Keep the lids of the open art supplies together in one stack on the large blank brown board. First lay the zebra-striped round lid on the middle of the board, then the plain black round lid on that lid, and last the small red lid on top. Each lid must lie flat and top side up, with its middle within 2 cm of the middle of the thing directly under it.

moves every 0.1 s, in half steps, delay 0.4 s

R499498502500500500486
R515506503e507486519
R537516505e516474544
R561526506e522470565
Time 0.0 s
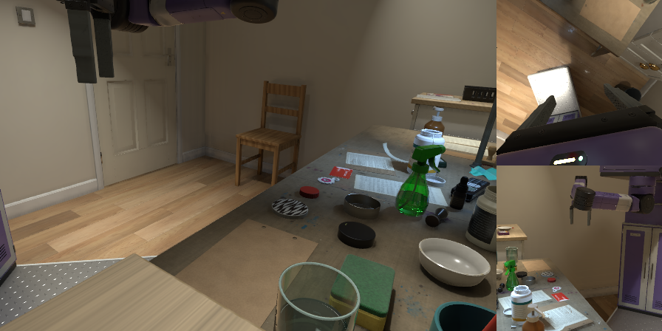C520 R440513382500600500519500402110e504467433

R580538509e525496574
R593544511
R596544510
R596544510
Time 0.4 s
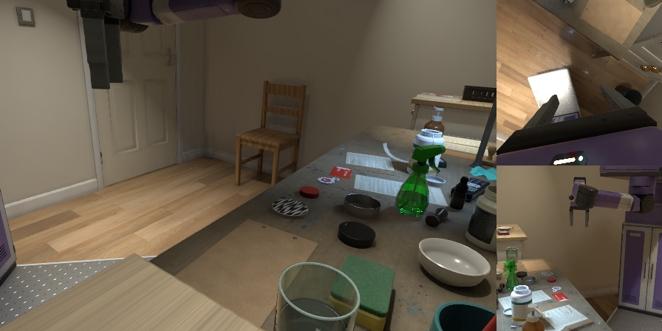C520 R448517383500600500519500402096e507463442

R596544510
R596544510
R594544509
R593546511
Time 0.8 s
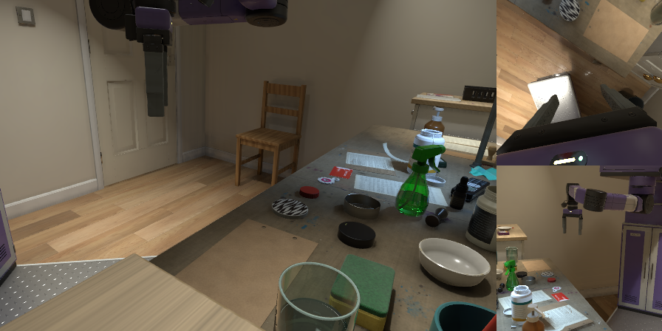C520 R469528385499600500519500402096e512470458

R593546511
R592548510
R590550509
R585550508e498532518
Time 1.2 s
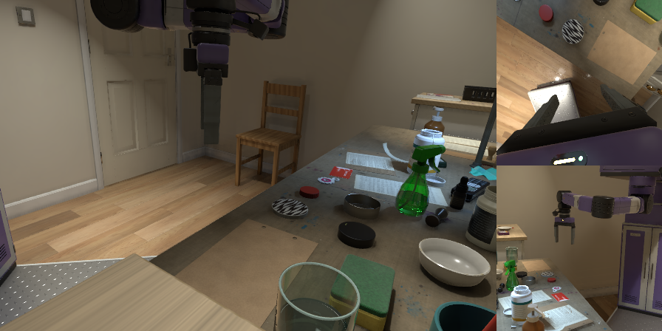C520 R491538388499600500519500402096e513477469

R576548509
R563544506
R553540504
R540534505
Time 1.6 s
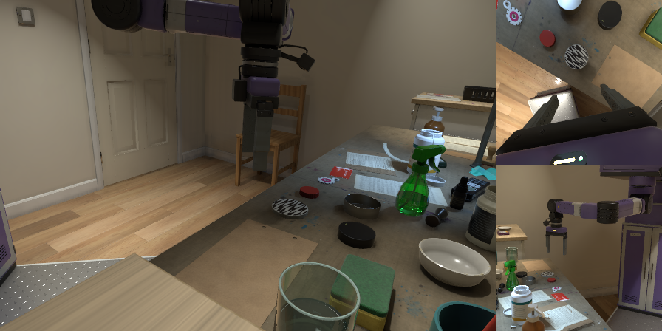C520 R511550390499600500519500402096e513483475

R529528503
R521520502
R512512500
R506504502
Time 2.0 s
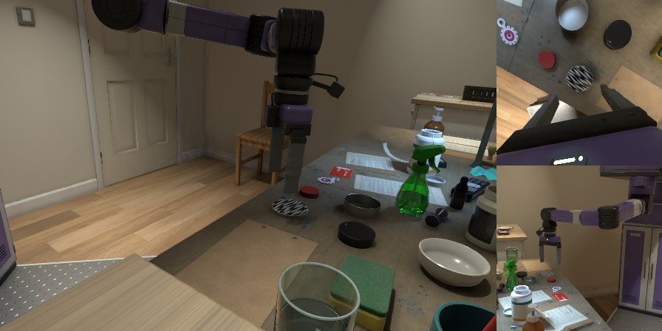C520 R524560391499600500519500402096e512488475

hold
hold
hold
hold
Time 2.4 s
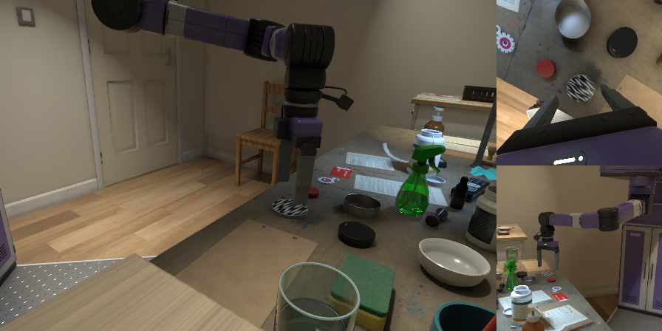C520 R527564392500600500519500402096e512489475

R498496499
R498494499
hold
R497496501
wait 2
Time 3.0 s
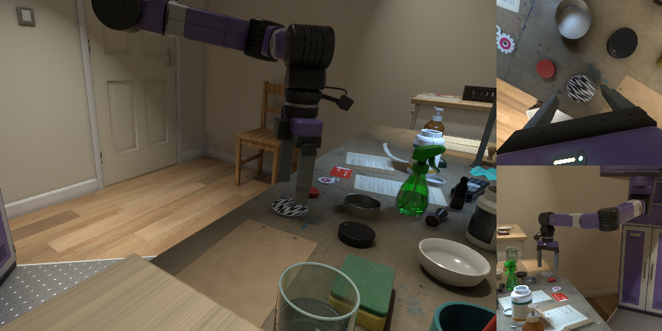C520 R527563391500600500519500402096e512489475

R499516497
R499536494
R499538494
R501530498
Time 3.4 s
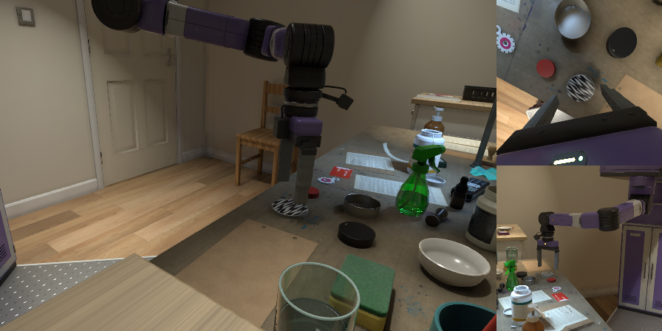C520 R527563391500600500519500402096e512489475

R500520500
R497512501
R499504502
R499500502
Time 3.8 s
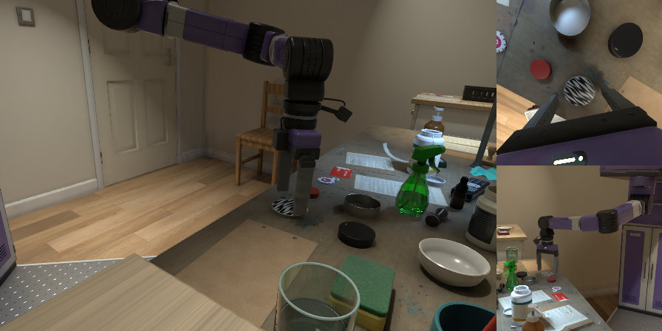C520 R527570390500600500519500402096e512493474

R500498500500500500460
R500498500500500500460
R499496502500500500460
R497496501500500500460
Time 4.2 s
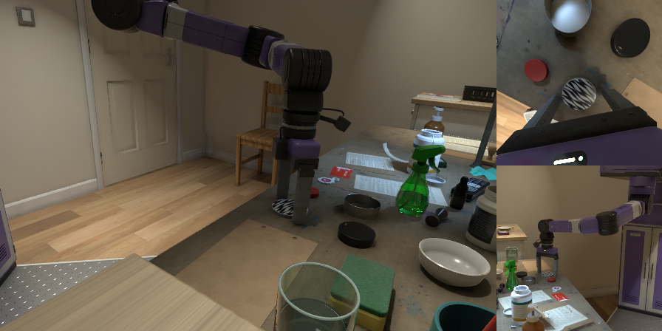C520 R527573391500600500519500402096e511494474

R498498499500500500490
R500498500500500500490
R499498502500500500490
R499496502
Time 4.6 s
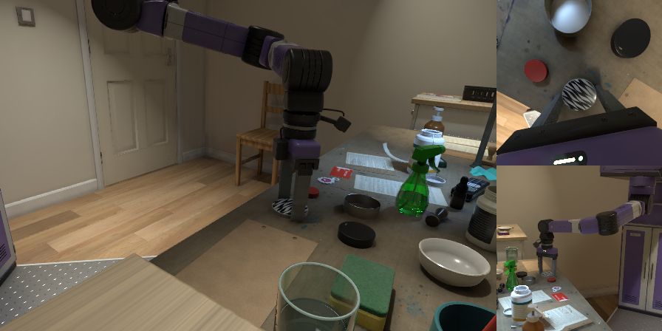C520 R527573391500600500519500402075e511494474

hold
hold
hold
R498474499
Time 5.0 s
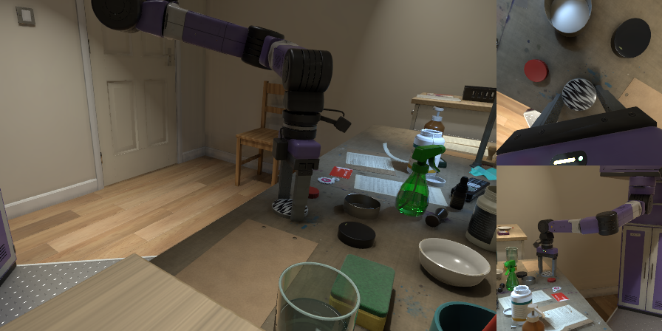C520 R527573391500600500519500402075e511494474

R498448496
R488432478
R477430454e503470463
R464454431e497484438
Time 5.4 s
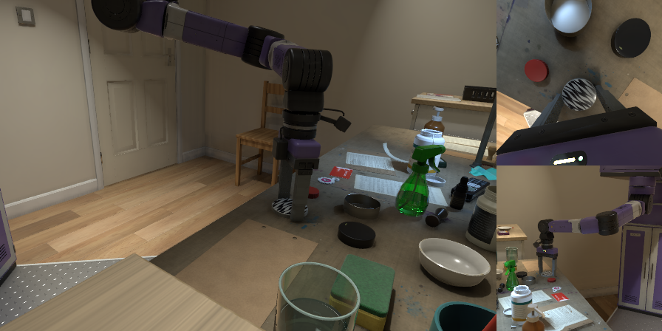C520 R527573391500600500519500402075e512493474

R456482414e492494418
R454496405e485498409
R455498408e481502413
R458502415
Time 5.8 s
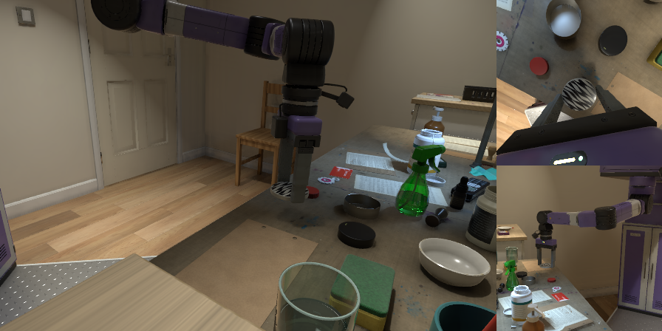C520 R524559383500600500519500402075e512487465

R463506425
R470514440497500498490
R476524453497500498490
R481526466499500497490
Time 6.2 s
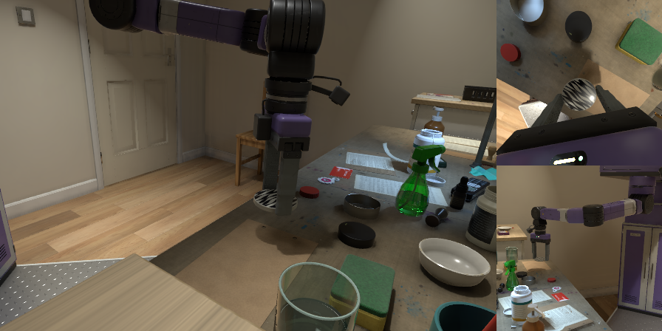C520 R514558363499600501519501402075e508487445

R488524475
R493518486
R494510494
hold
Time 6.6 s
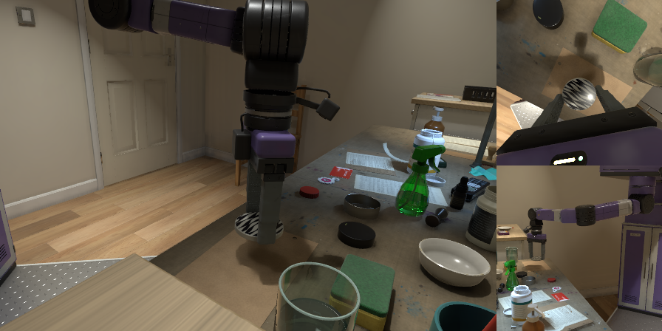C520 R508563350500600500519500402074e503489434

hold
R500496500
hold
hold
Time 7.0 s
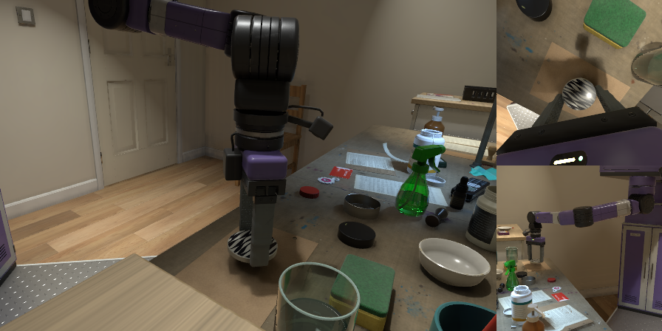C520 R506567347501600500519500402074e502491432

R499506502
R499518502
R499520502
R499516502
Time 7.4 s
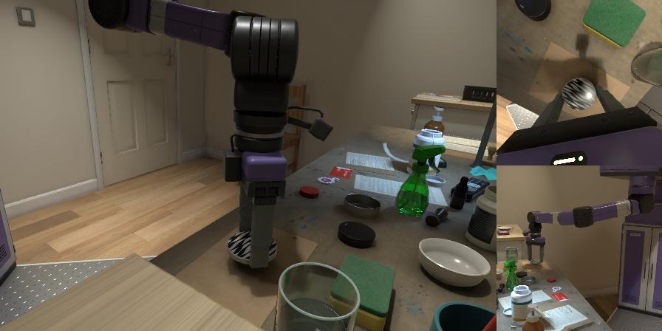C520 R507567347501600500519500402074e502490432

R499512502
R499508502
R500504500
hold
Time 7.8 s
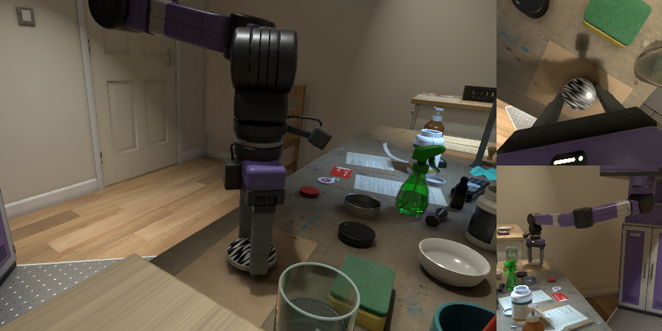C520 R507571347501600500519500402074e501493432

hold
R499500502500500500518
hold
hold
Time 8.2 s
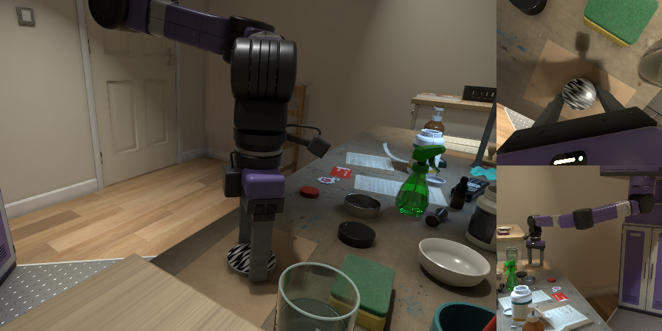C520 R507573347501600500519500402074e501493431

hold
hold
hold
R500470500
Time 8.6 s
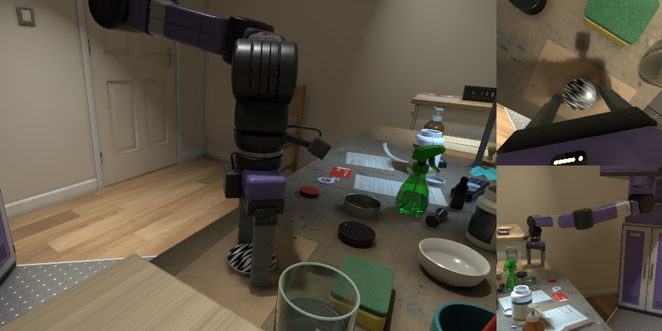C520 R507573347500600500519500402092e501494431

R503444502
R521430512
R545432520500500500491
R570456532
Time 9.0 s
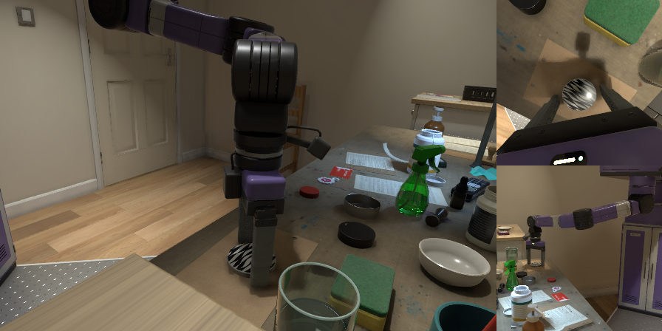C520 R507572347500600500519500402092e501492431

R589484539
R595494541499500502500
R592496539
R586498537
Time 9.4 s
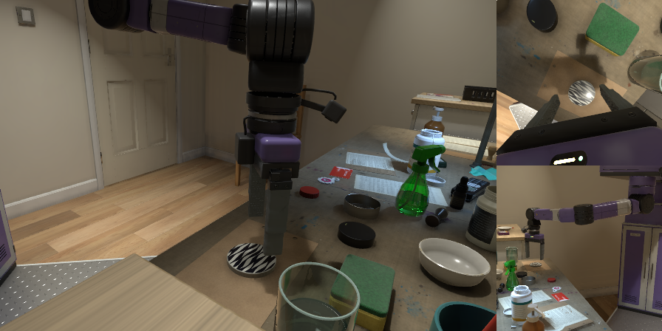C520 R514558350501600500519500402083e504485435

R576500533
R565502528
R554506523
R541510517
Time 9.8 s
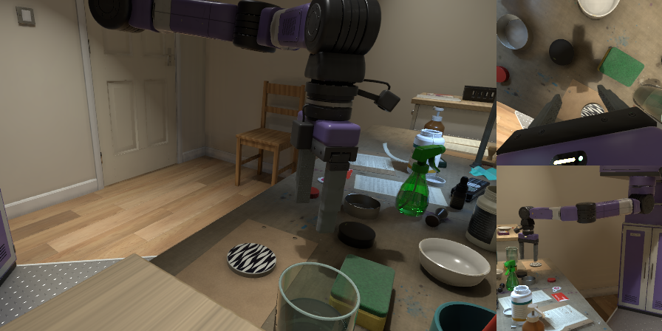C520 R535558359499600500519500402083e506484439

R532510514
R522506510
R513502506
hold
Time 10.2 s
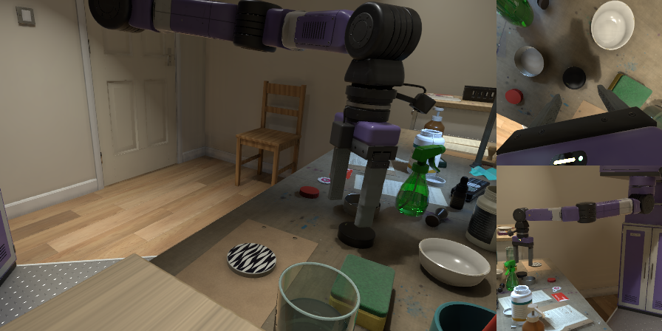C520 R549559365499600499519500402083e506485438

hold
hold
hold
R499518502
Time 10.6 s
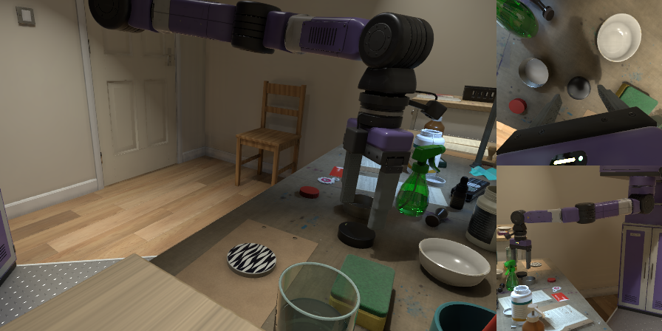C520 R553561367500600500519500402083e505485437

R499540502
R499544502
R499534502
R499522502501500498500
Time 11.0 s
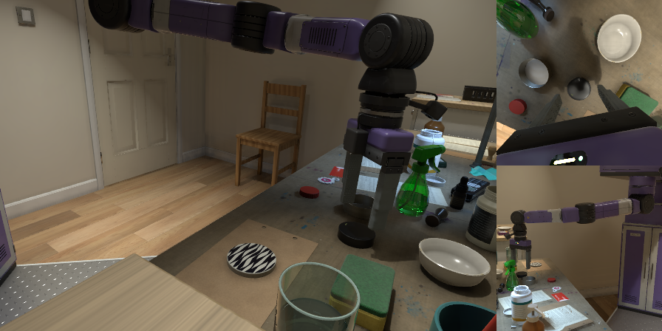C520 R553562366500600499519499402083e505486437

R499512502
R500504500
hold
hold
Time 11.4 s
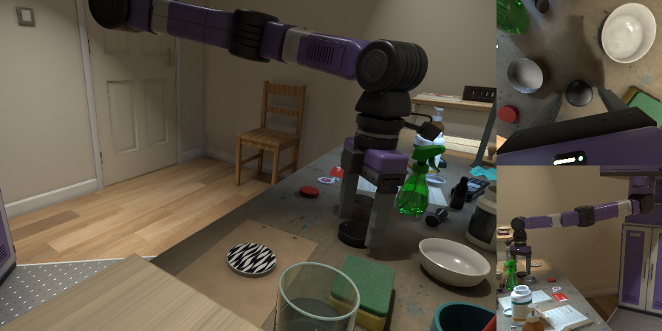C520 R553571367500600500519500402083e503490435

R499496502500500500460
R499496502500500500460
R500496500500500500460
hold
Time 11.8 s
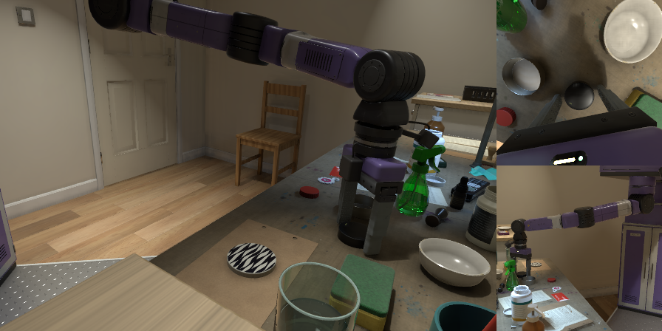C520 R553573367500600500519500402083e503491434

R497496501498500499460
R497496501498500499490
R499498502500500500490
R499498502500500500490
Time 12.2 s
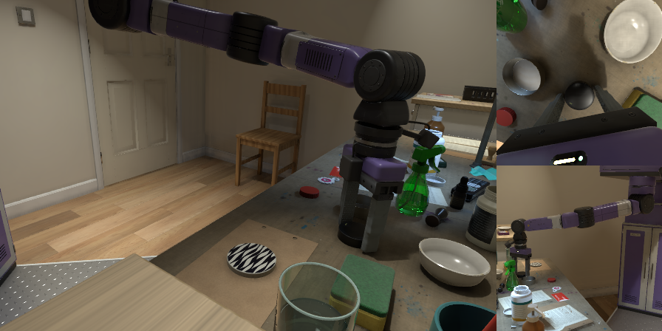C520 R553573367500600500519500402062e503491434

R499496502
hold
hold
hold
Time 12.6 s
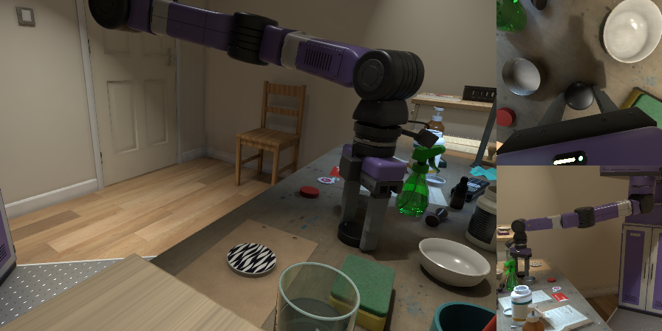C520 R553573367500600500519500402062e503491435

hold
R498472499
R494448498
R474434492
R448434480e511476519
R424454469502500501500
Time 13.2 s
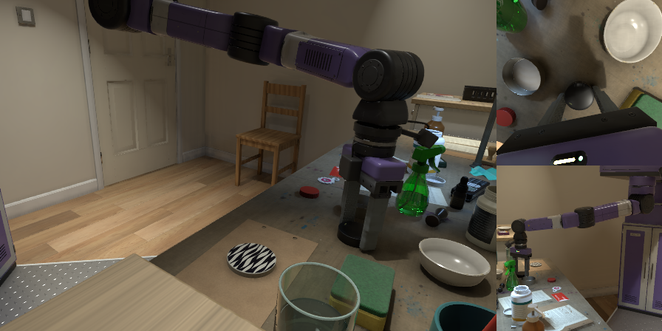C520 R553572367500600500519500402062e504490436

R407482463
R402496460
R404498461
R409498464
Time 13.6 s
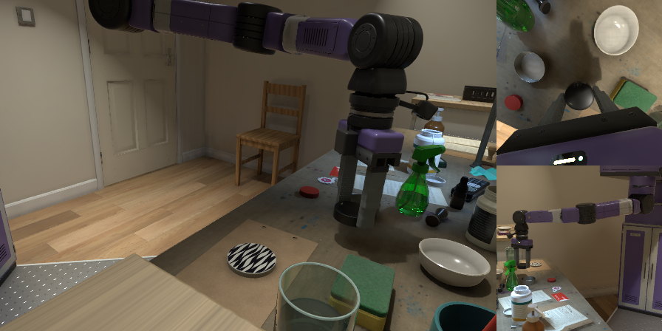C520 R546559363501600500519499402062e506485439

R420502469
R432508472
R443514477
R458518484
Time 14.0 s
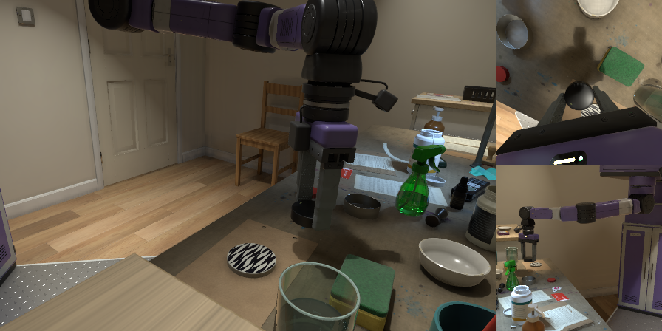C520 R524558354501600500519500402062e505485437

R469520489499500502500
R480514494
R488506497
R494502498
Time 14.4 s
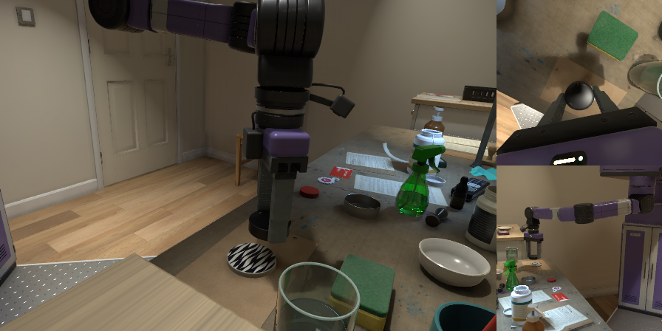C520 R510561348500600500519500402062e503487433

hold
hold
hold
R501508503
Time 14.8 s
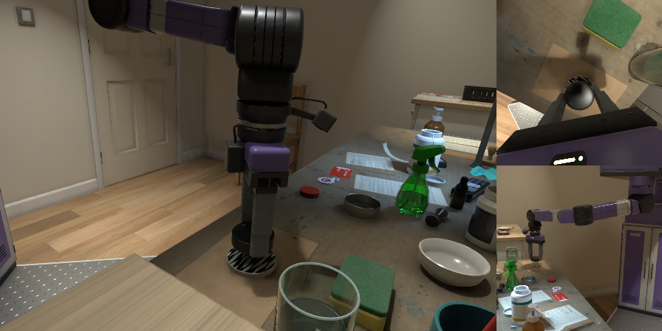C520 R506564347500600500519500402062e502489432

R501518503
R499520502
R500516500
R500512500
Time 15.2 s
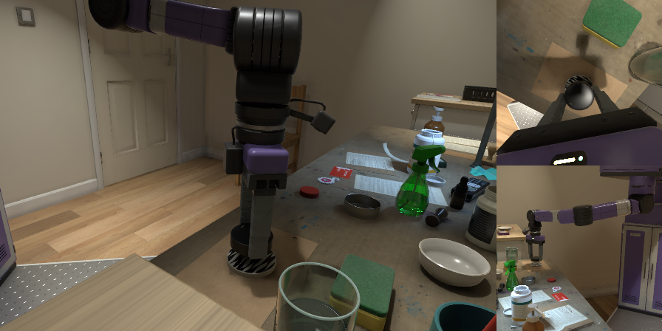C520 R506565347500600500519500402062e502489432

R499508502
hold
hold
hold
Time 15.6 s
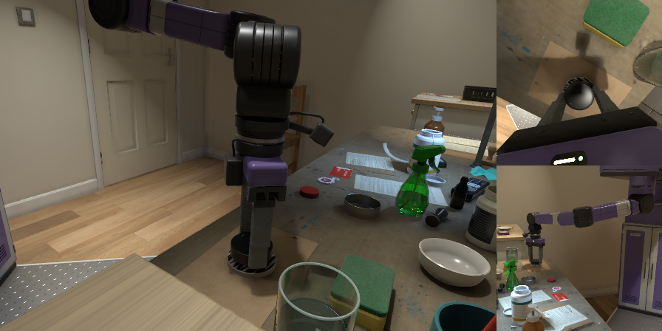C520 R507569347500600500519500402062e502491431

R499496502500500500517
hold
hold
hold
hold
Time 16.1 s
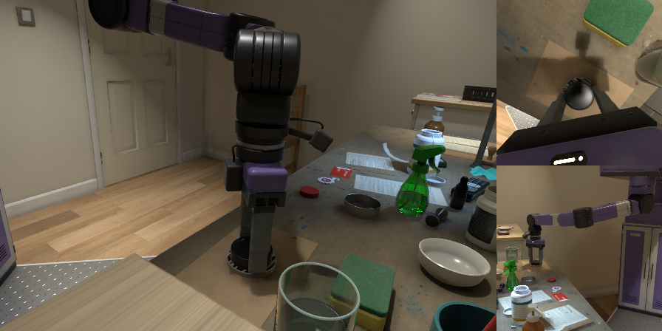C520 R507570347500600500519500402062e502492432

hold
R499472502e503492499
R503448507e507484507
R515442529
R529448555500500500486
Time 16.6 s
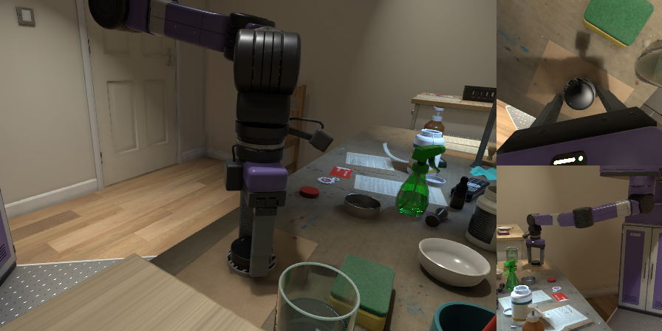C520 R507570347500600500519500402079e502492432

R539466576
R544486586
R547498588
R547498588
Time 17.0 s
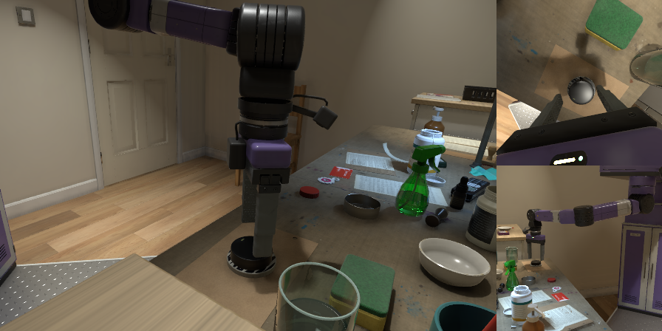C520 R509560351500600500519500402079e506487439

R548498591
R548498591
R546498587
R545498585
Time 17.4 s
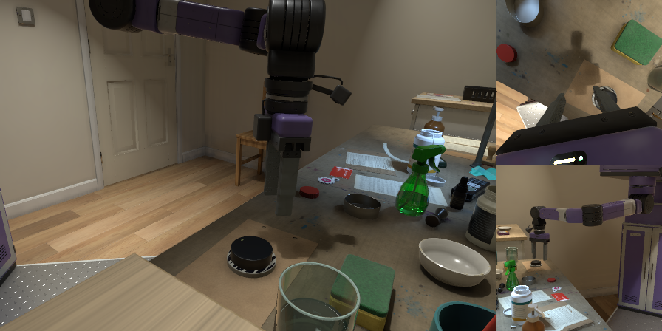C520 R519558370500600500519500402065e511486458

R542500578
R536500569
R528504559e495508547
R525508550
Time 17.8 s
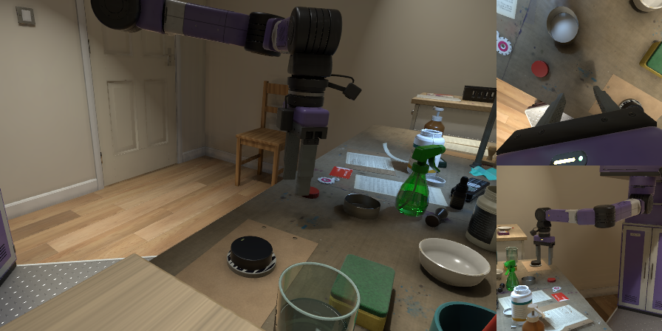C520 R530558390500600500519500402065e513486476

R520508539
R516508530501500498500
R511508519
R505504511
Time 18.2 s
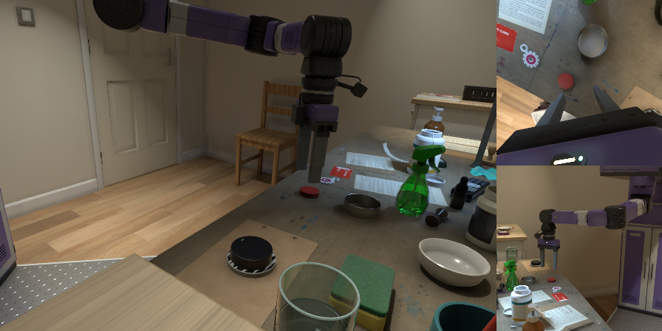C520 R538559405500600500518500402065e512487487

R501500506
hold
hold
R498518499
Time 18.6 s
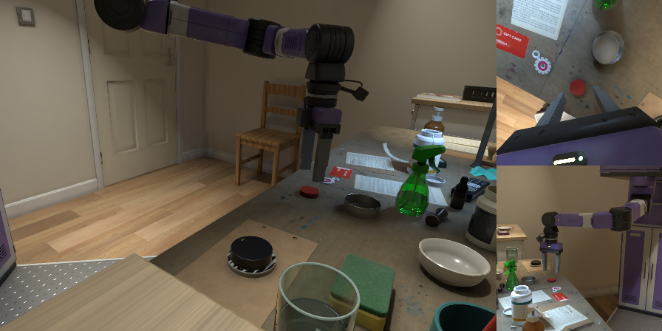C520 R541561411500600500519500402065e511488490

R498540499
R500542500
R500534500
R498522499
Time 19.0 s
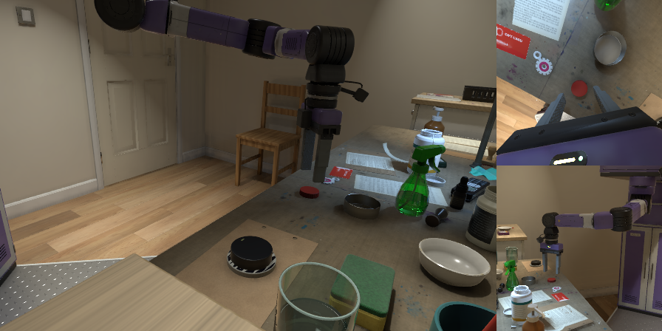C520 R541562411500600500519500402065e511489490

R497512501
R499506502
hold
hold
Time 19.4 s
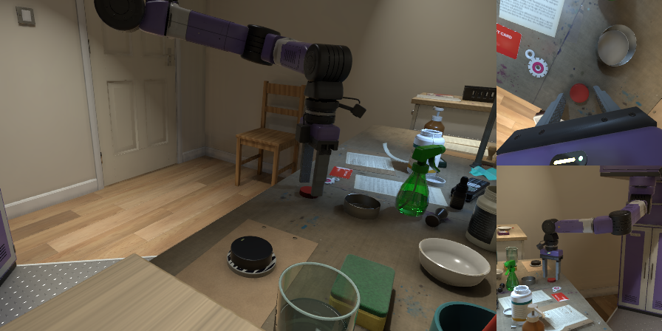C520 R541571411500600500519500402065e510493490

R498496499499500502460
R498496499499500502460
R500498500500500500460
hold
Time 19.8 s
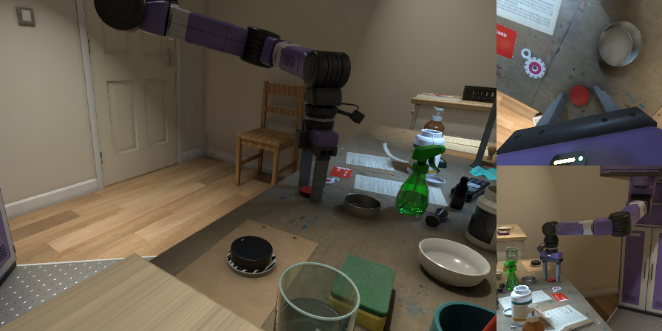C520 R541573411500600500519500402065e510493490

hold
R497496501
R497496501500500500460
R500498500500500500490
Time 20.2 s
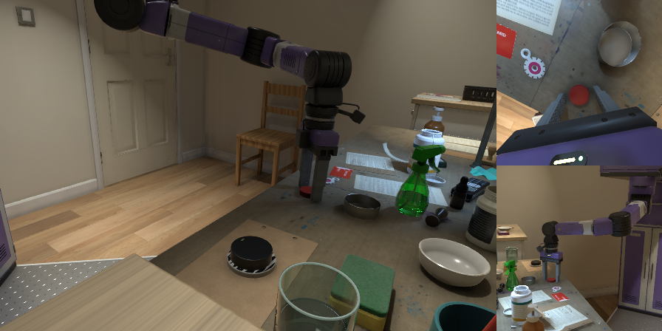C520 R541573411500600500519500402065e510494490

R500498500500500500490
R498498499500500500490
hold
hold
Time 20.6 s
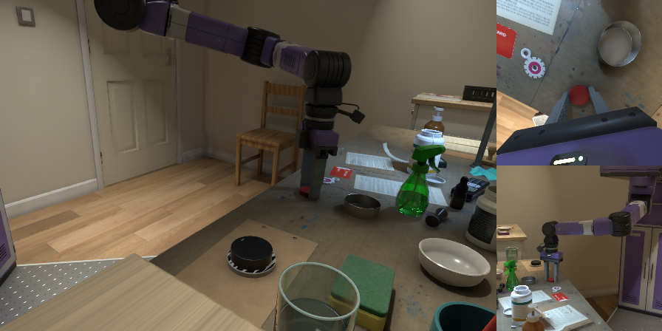C520 R541573411500600500519500402043e510493490

hold
hold
R499472502
R497446498
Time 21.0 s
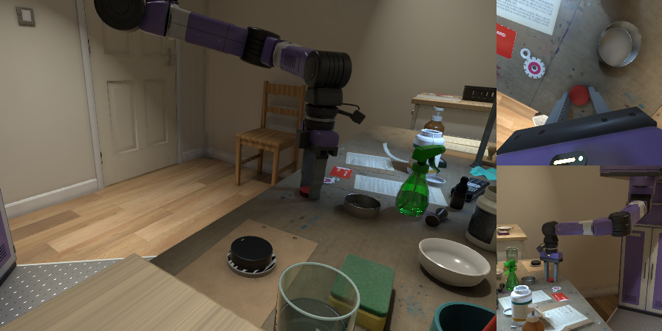C520 R541573411500600500519500402043e510494490

R491426485
R481420466
R465444441e509476453
R454476417e507494431
